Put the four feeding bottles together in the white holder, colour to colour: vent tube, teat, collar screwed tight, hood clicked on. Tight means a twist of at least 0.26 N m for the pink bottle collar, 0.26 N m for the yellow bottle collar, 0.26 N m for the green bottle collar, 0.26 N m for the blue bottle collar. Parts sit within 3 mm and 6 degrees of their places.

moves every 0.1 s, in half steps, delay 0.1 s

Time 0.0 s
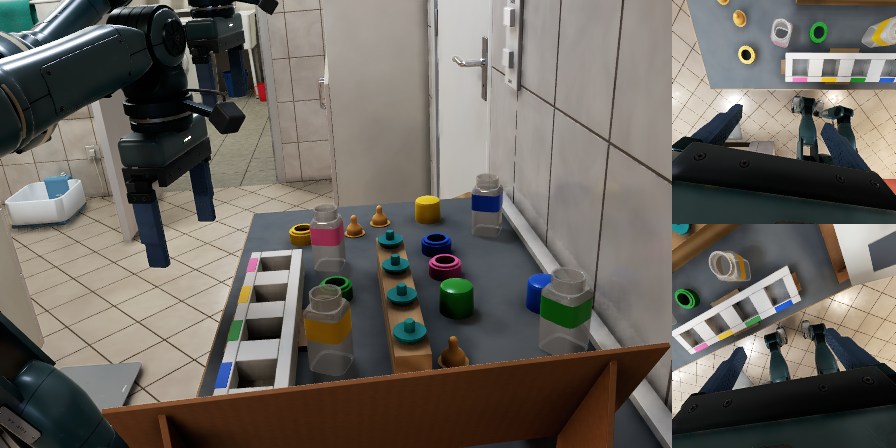C523 R452568405500600500478500403110e421523338 L452548492499600500478500402110e397500542

hold
B503502502
B510507507
B520515514
B530522521
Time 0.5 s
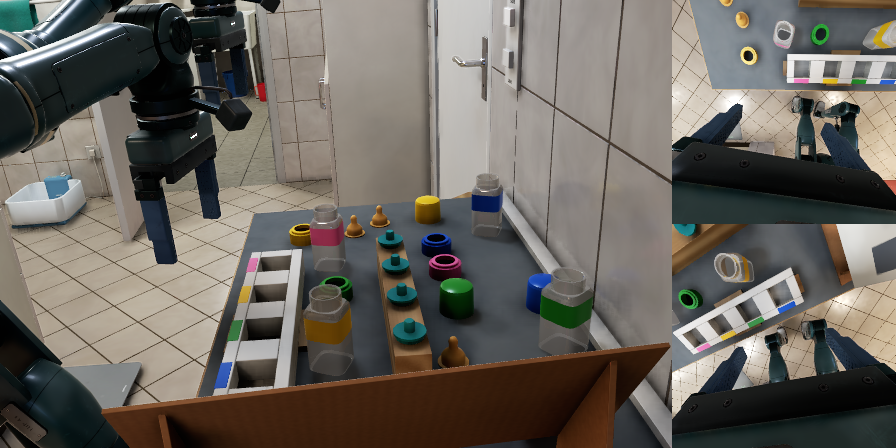C523 R454568408500600500479500402110e423523339 L453548495500600500480500402110e397500544

B538528526
B544532530
B547535533
B548536534
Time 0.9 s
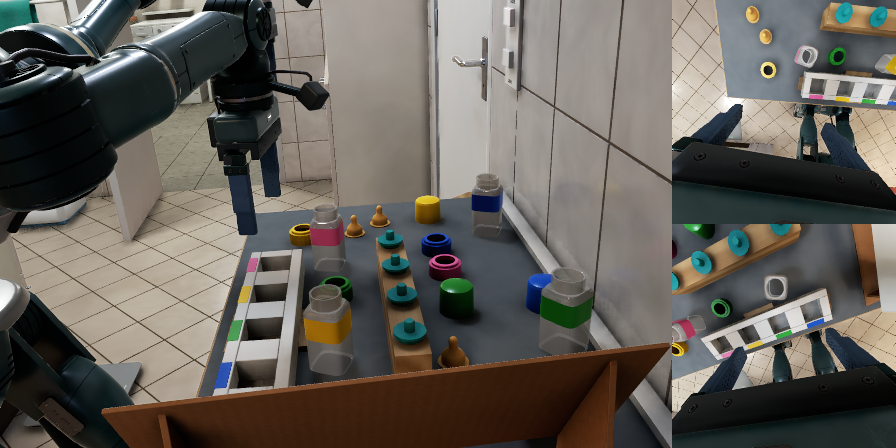C523 R477568428500600500488500401110e454523358 L468548514499600500489500401110e408500558

B546535533
B543532530
B537528526
B529522521
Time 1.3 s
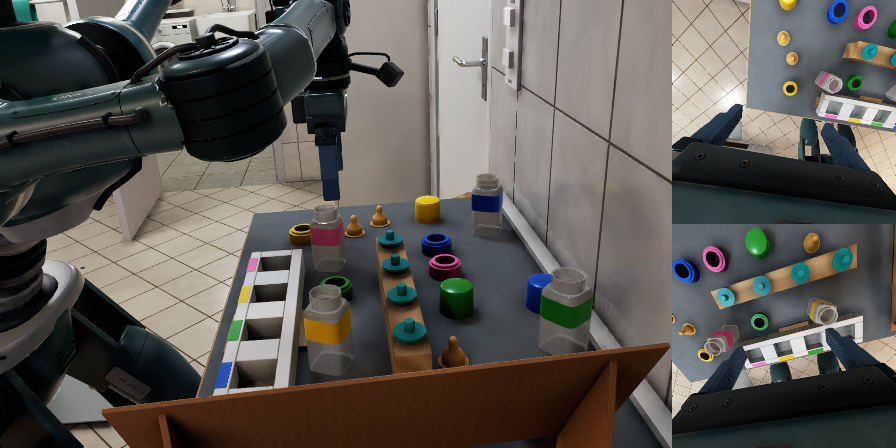C523 R496568447500600500496500400110e475523373 L480548533499600500497500400110e415500570

B520515515
B511507508
hold
hold
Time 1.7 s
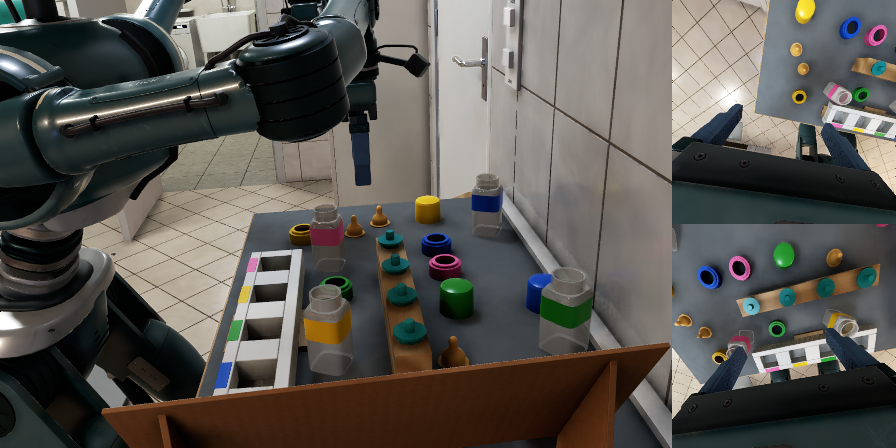C523 R503568457500600500500500400110e488523384 L484548542499600500501500400110e419500578

hold
hold
hold
hold
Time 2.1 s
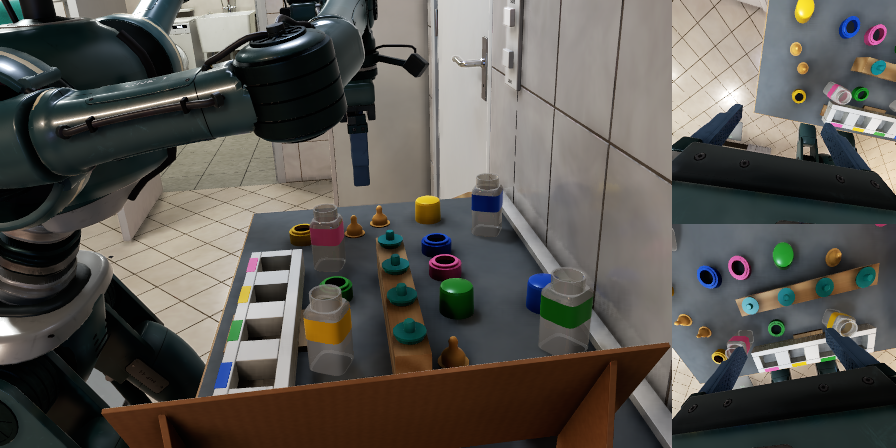C523 R503568456500600500500500400110e488523384 L484548541499600500501500400110e419500578

hold
R500506500 L500506500
R500520500e500518500 L500520500e500518500
R500536500e500536500 L500536500e500536500
R500546500e500546500 L500548500e500546500
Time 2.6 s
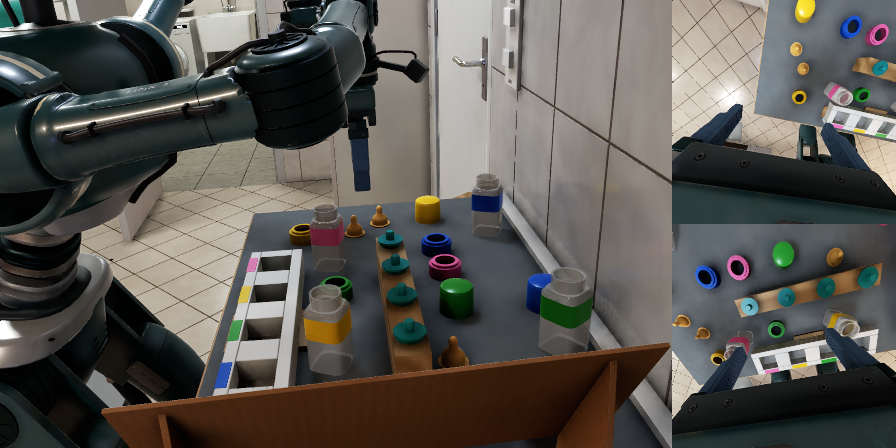C523 R503571456500600500500500400110e488525384 L484551541499600500501500400110e419501578

R500546500e500546500 L500548500e500546500
R500542500e500544500 L500540500e500544500
R500528500e500532500 L500526500e500532497
hold
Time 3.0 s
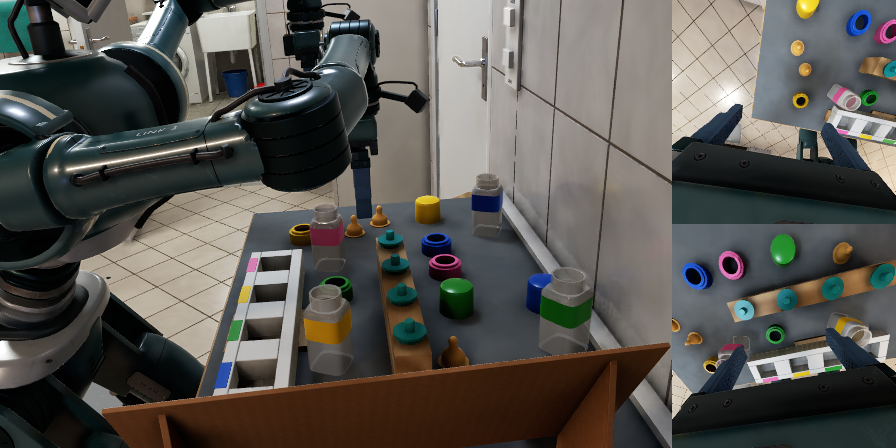C523 R503581456500600500500500400110e488535384 L484560541499600500501500400110e419511578

hold
hold
hold
hold
hold
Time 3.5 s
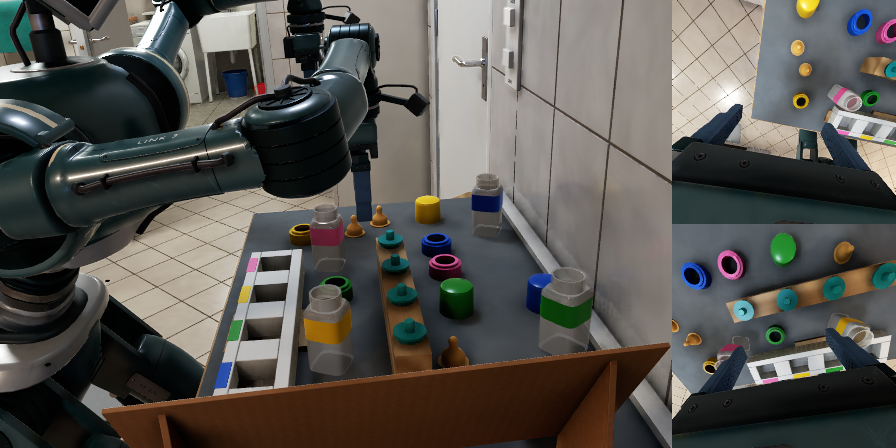C523 R503581456500600500500500400110e488536384 L484561541499600500501500400110e419513578

L499500502
L498500506498498499500
L498502510498496499500
L497502515498492499500e488508506
L495502518497492500500e484508506
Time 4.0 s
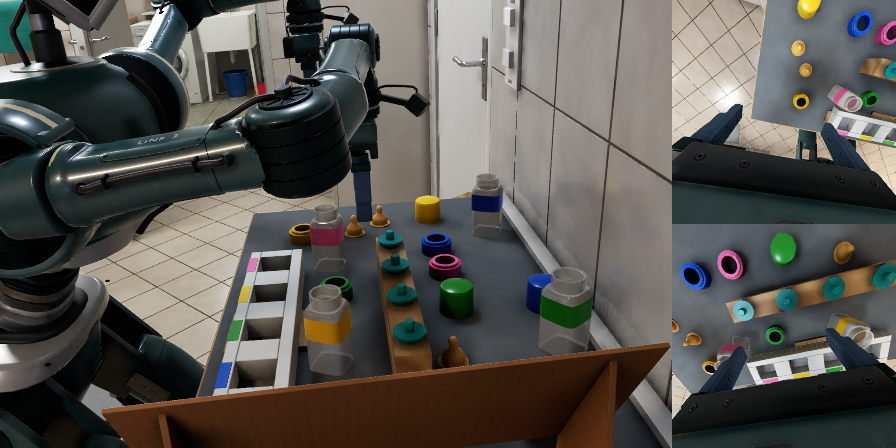C523 R503581456500600500500500400110e488536384 L483561543500600499503499400110e417515579

L492504521496490499500e480514508
L493506524494490498500e478522511
L493508524494488498500e479526512
L491512523494488498500e479530512
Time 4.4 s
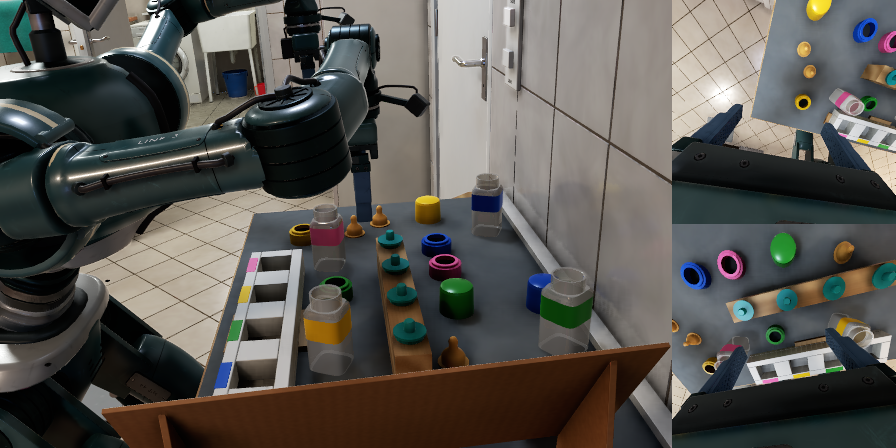C523 R503581456500600500500500400110e488536384 L482562547501600495510495401110e413519581

L491514523491488499500e479534512
L493516520491488499500e481538513
L496520517491490499500e486540512
L496524512490492500500e492544511
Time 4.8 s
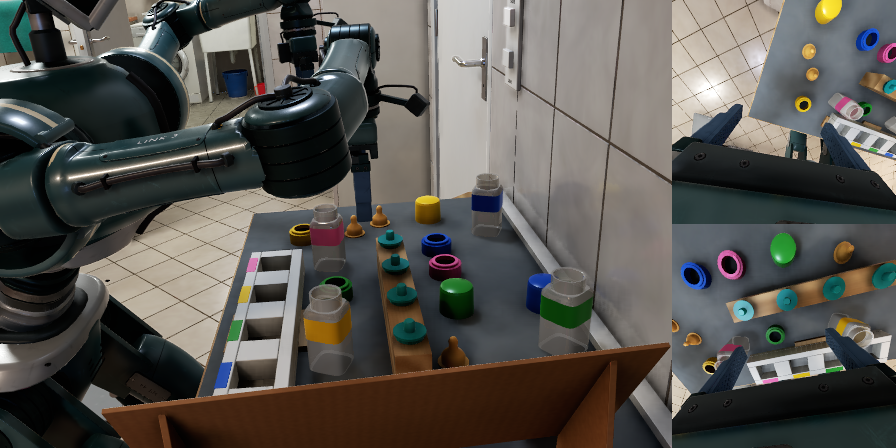C523 R503581456500600500500500400110e488536384 L480565552503599489519489402110e409527583

L500524507487492501500e496544509
L503526500487494501500e504546508
L506526495490498500500e509550509
L511526488492500501500e517548507
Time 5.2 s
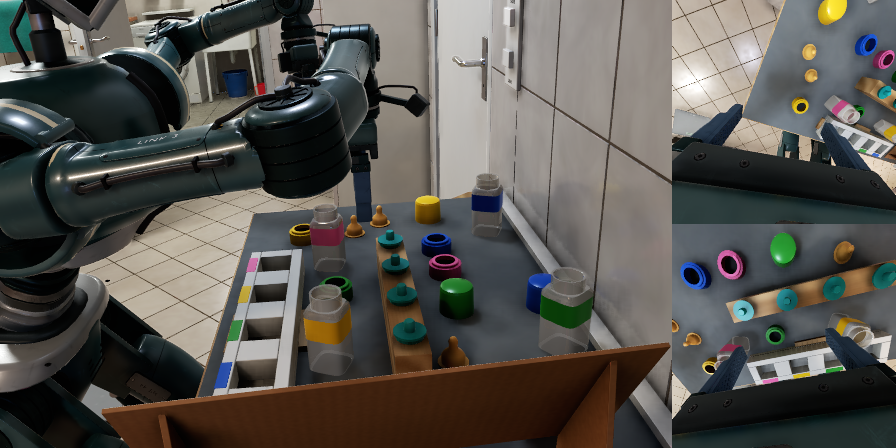C523 R503581456500600500500500400110e488536384 L480570553504598481524480405110e409537585

L515524482492502501500e527542504
L516522477493504503500
L520518472494506501500e536538498
Re499498502 L522514469497508500500e541528497
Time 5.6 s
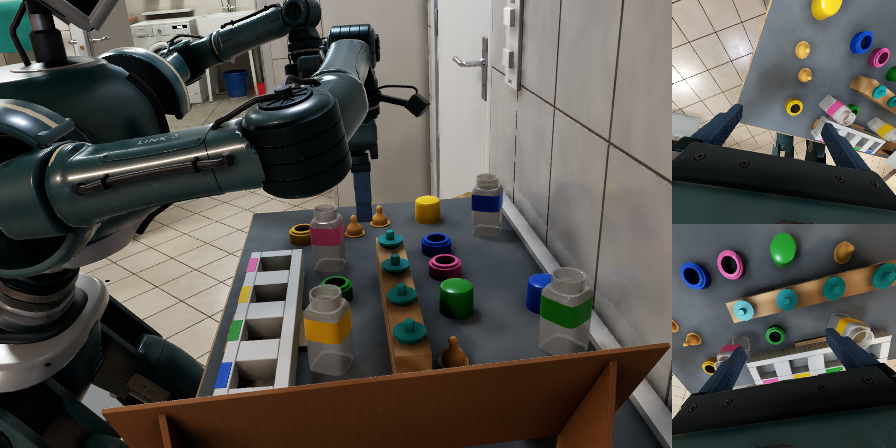C523 R503581456500600500500500400110e488536384 L483575549502597476522476406110e414544586

Re499500502 L523510467499510502500e543518494
Re498502499 L524506466502510501500e546510493
L523504467504510501500e549504493
L522498469507512500500e547498492
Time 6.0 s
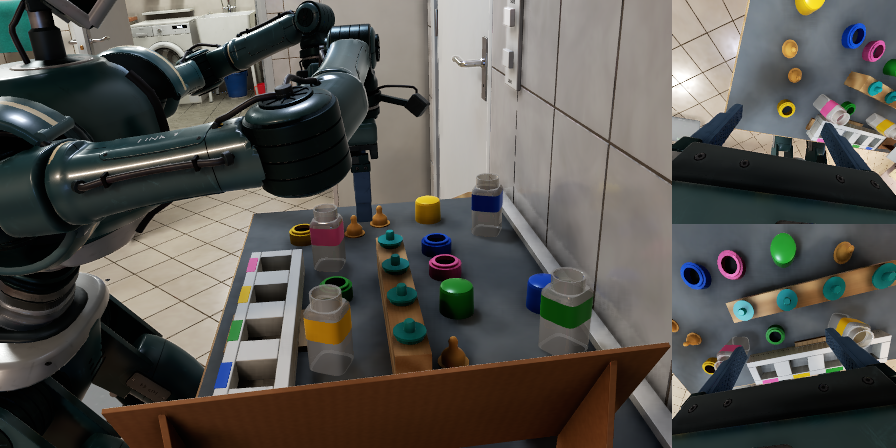C523 R503581456500600500500500400110e488536384 L488577542500597475516475405110e423548585

L521496471510510500500e546492491
Re500502500 L521494473511510498500e542486488
Re500504500 L519492477511510498500e538482488
L518490481513508499500e534478487
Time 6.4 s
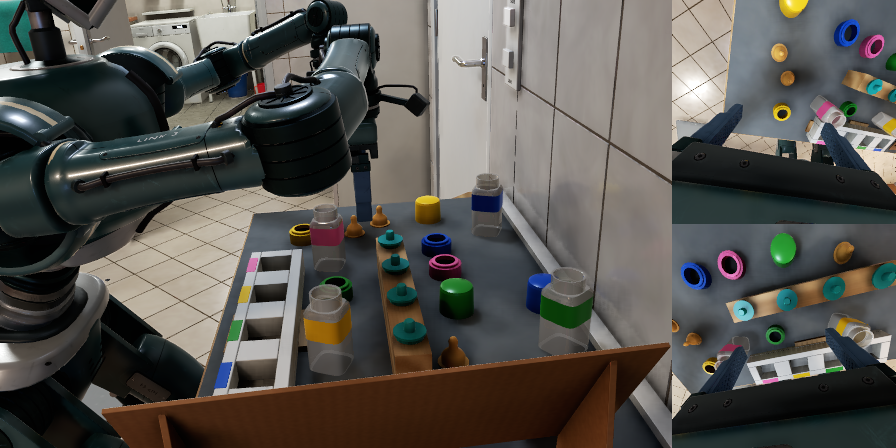C523 R503581456500600500500500400110e488536384 L493577536498598481509482402110e432547583

L516488484514506498500e531476487
L514488488512506496500e525478488
L510490490511504498500e519478491
L509490494511504498500e520480489
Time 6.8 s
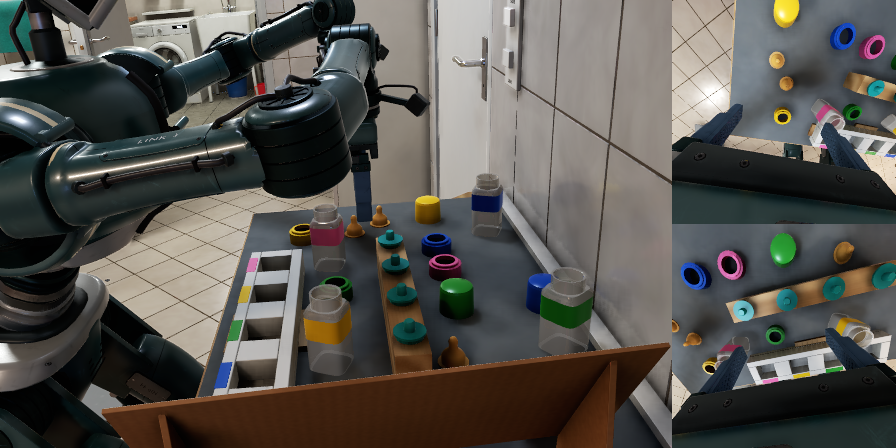C523 R503581456500600500500500400110e488536384 L496574533499600491503491400110e439542580

L508490496510504497500e513480492
L507492497508502499500
L504494498506502499500
L504496498
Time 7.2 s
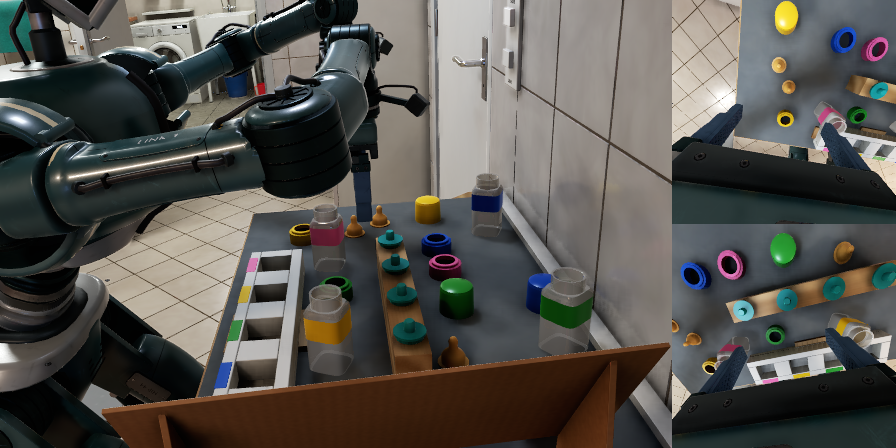C523 R503581456500600500500500400110e488536384 L498572532500600498501498400110e442538579

L501496498503500500500
L500498500
L500500500500500500500
hold
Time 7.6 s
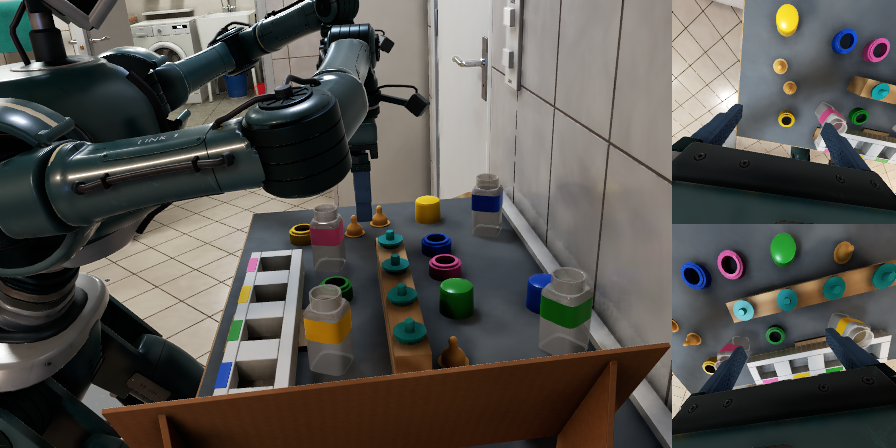C523 R503581456500600500500500400110e488536384 L498572532500600501500501400110e443538578

hold
R522502486500504497500 L492510480500504500500
R548504473499508494500 L485520458500508500500
R573506459500512493500 L478530433500512500500e520496489
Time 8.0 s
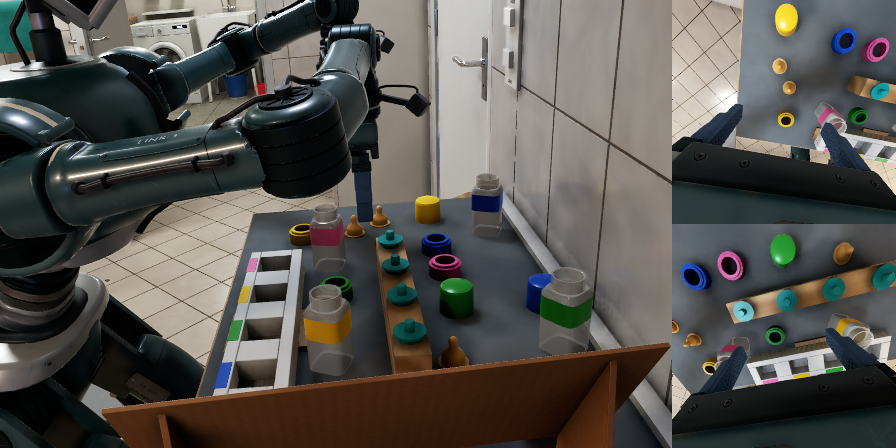C523 R506581455501600500498500400110e488536382 L497573529500600500498500400110e445538578

R589506450500514490460 L474538418500516500465
R596508443499516487460 L473544413500516500500
R599508443499516487460 L473546413500516500500
R598508444499516487465 L472548414500518500500
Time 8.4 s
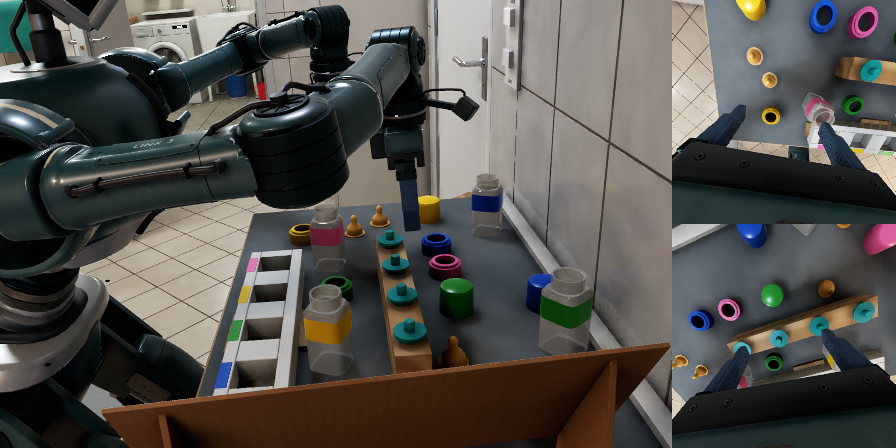C523 R525583444508600499487500401091e487537378 L492581512500600501488501401093e453538573

R598508444496516488500 L473548417499518502500
R598510444496516488500 L478546433497514500500
R597512446496516488500 L485540452498510499500e529506476
R597514446496516488500 L493524475498506499500
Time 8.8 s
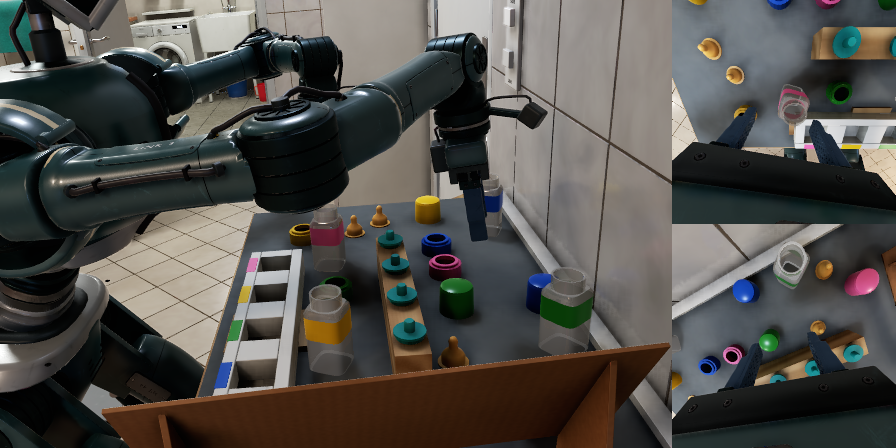C523 R543584434515599496477500403061e487538379 L488590497500600500477500403075e461540567

R594516446496514488500 L499508492
R580518456496512488500
R559520468497510490500
R531514483
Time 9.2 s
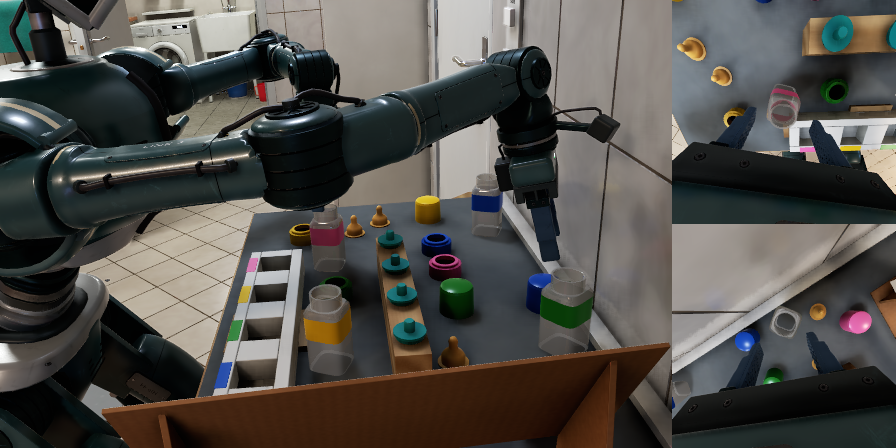C523 R564588422523597492466500406061e489540387 L487593494500600500474500403075e463541566

R511504495500502497500
hold
hold
R499534502
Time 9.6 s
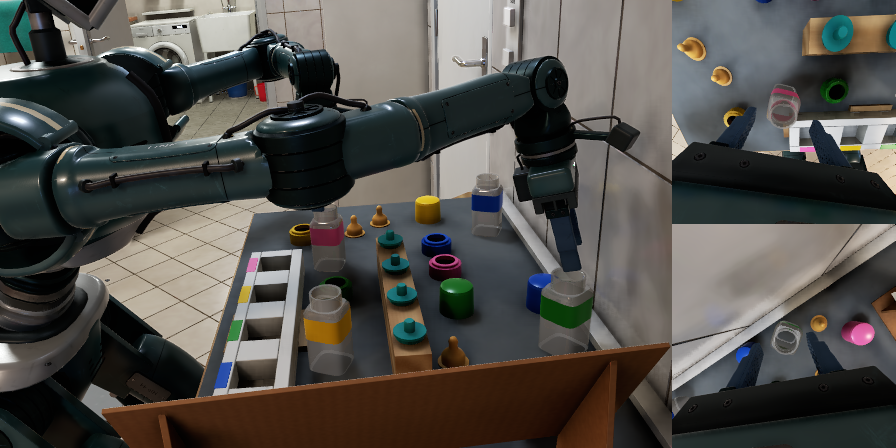C523 R566590421524597491464500407061e489541388 L487593494500600500474500403075e463541566

R497564500
R497556500
R500524500500500500479
R500508500
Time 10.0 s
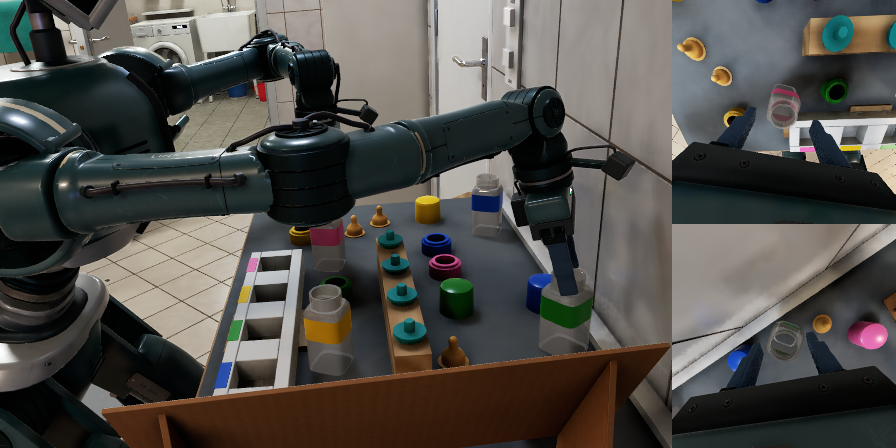C523 R566599421524597491464500407061e489545387 L487593494500600500474500403075e463541566

hold
R500502500
hold
R500500500500500500497
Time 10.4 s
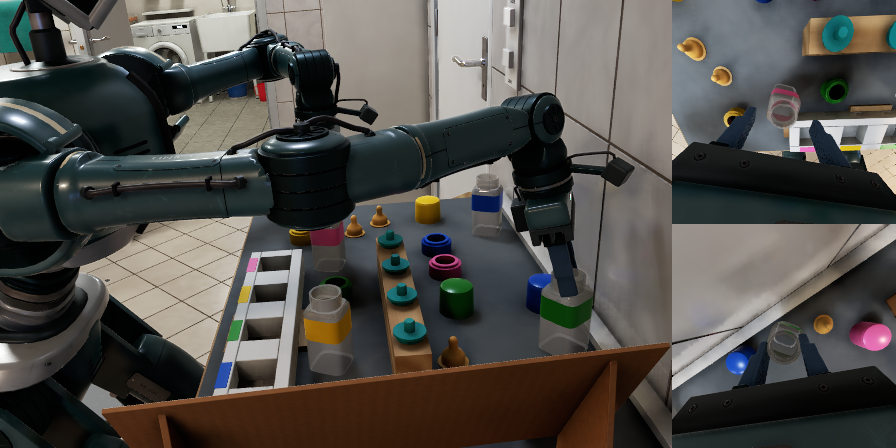C523 R566600421524597491464500407040e489546387 L487593494500600500474500403075e463541566

hold
R500500500500500500496
R500500500500500500509
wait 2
R497476500500504500500
R490452500500508500500
R463438504500510500500
R432440506500514500500
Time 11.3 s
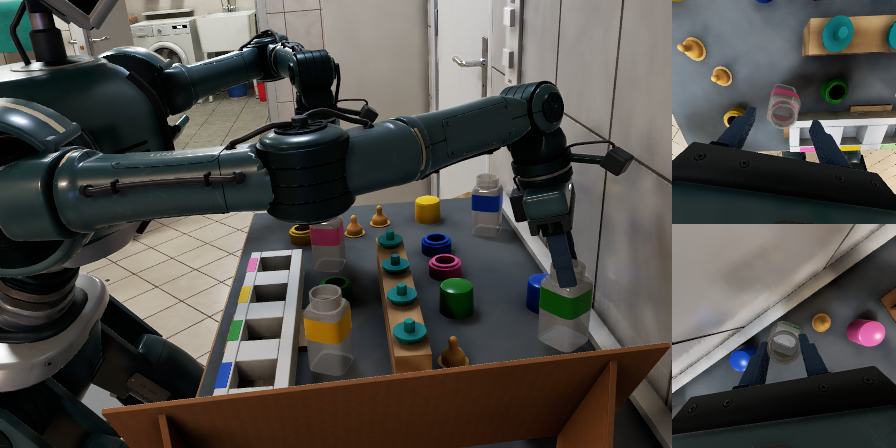C523 R564593421524597490461500408040e488541384 L487593494500600500474500403075e463541566

R413442505500516500500
R408446506502516501500
R404450508500514503500
R404454508500516503500
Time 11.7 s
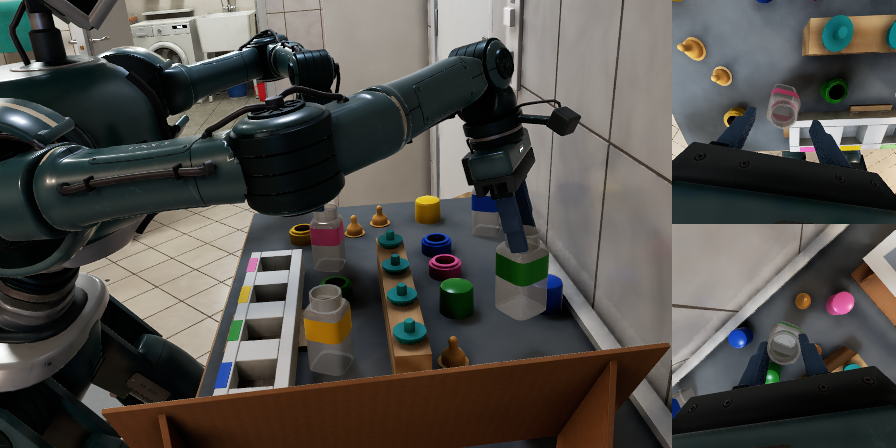C523 R546581422523596488451501413040e485535371 L487593494500600499474500403075e463541566

R402458507499516502500
R401460509499516502500
R400462510502516501500e480460476
R398464509502516501500e476448478
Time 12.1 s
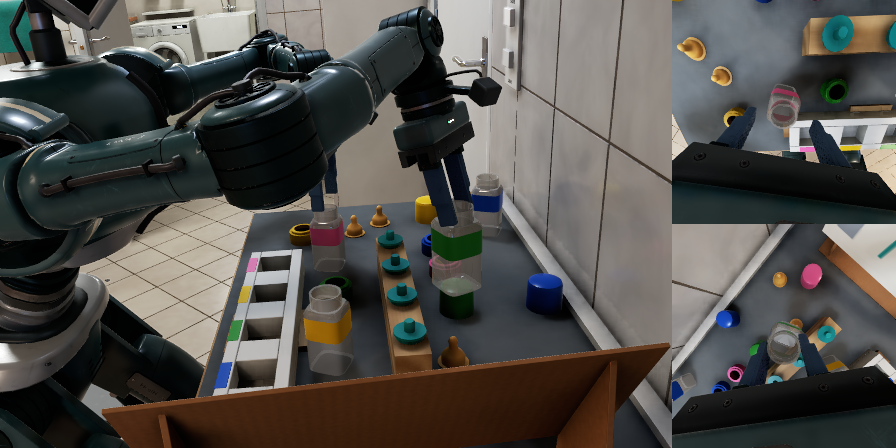C523 R526572423522596485442500419040e481528364 L487593494500600499474500403075e463541566

R397468508499516502500e473438486
R395474510499516502500e475448490
R395478510500516503500e479460492
R394484508500516503500e475452497
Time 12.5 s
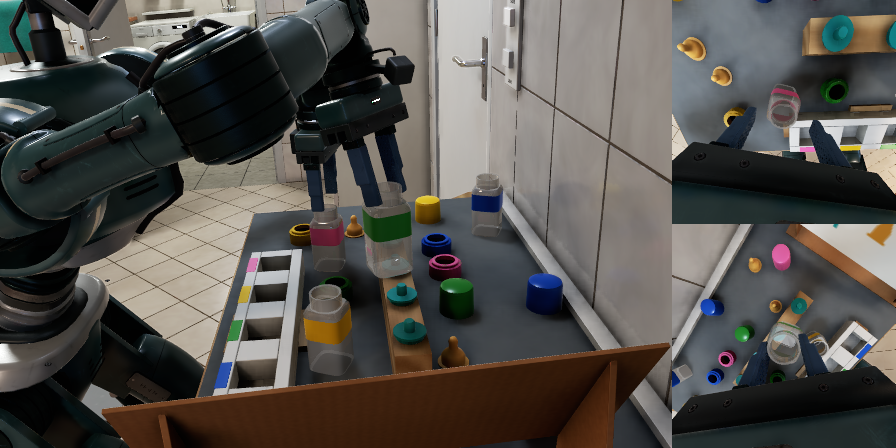C523 R504566425520596482433501426040e476518362 L487593494500600499474500403075e463541566

R394492508500516503500e477452501
R393502510499516502500e485464507
R397520511502516501500e494478513
R403538510502516501500
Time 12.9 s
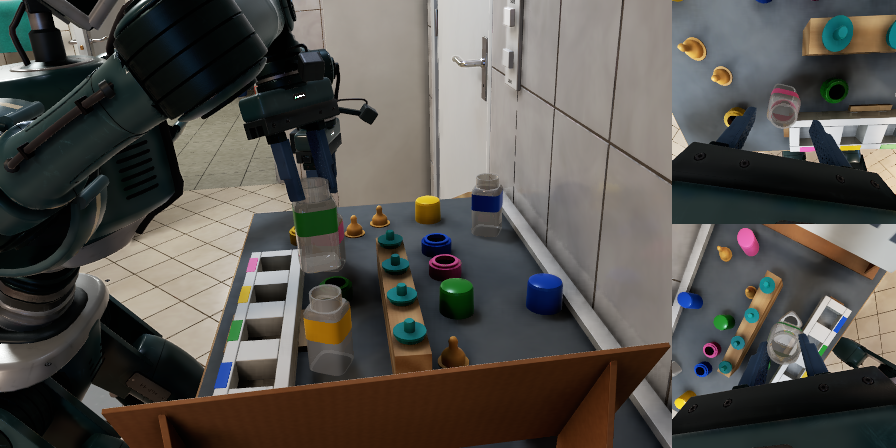C523 R485565426518596481426500433040e473511362 L487593494500600500474500403075e463541566

R418560509500516503500
R439578506499514502500
R463578504500512500500
R482564502502510501500
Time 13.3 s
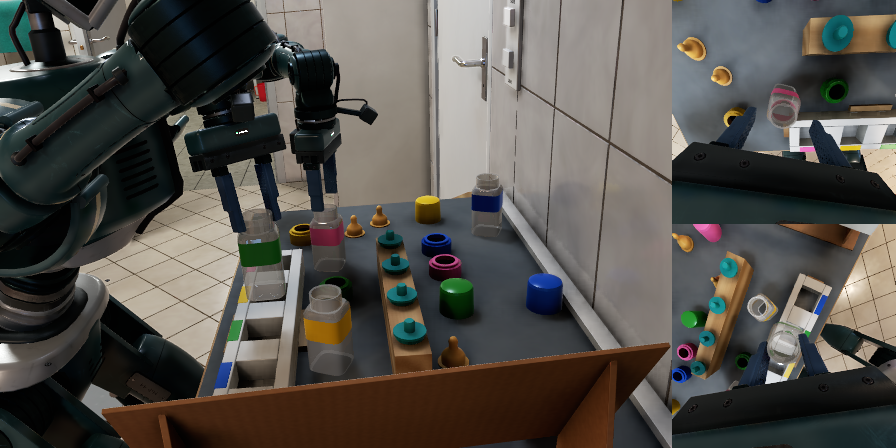C523 R468576428516596478419500441040e475511367 L487593494500600500474500403075e463541566

R494538501
hold
hold
hold
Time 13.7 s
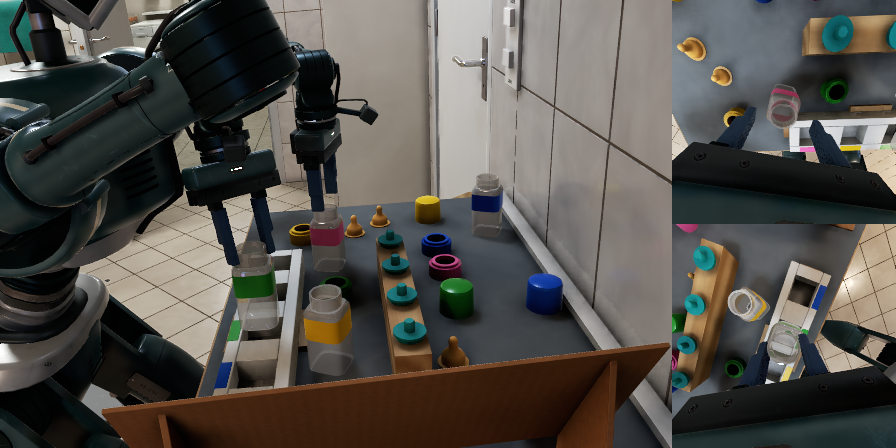C523 R465585428514597478416500445040e478514370 L487593494500600500474500403075e463541566

R502518501 L499528502502498501500
R502538504e510512514 L499558502502496501500
R500548503 L499572502
R500544500 L500566500
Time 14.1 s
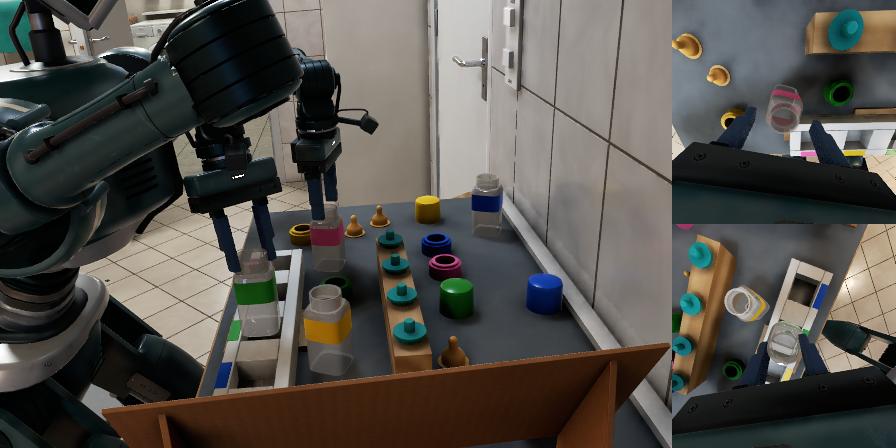C523 R465589428514597478416500445040e479516371 L487599494500600500476500403075e463543566

R500532500 L500544500
R500520500 L500522500
R500510500
hold
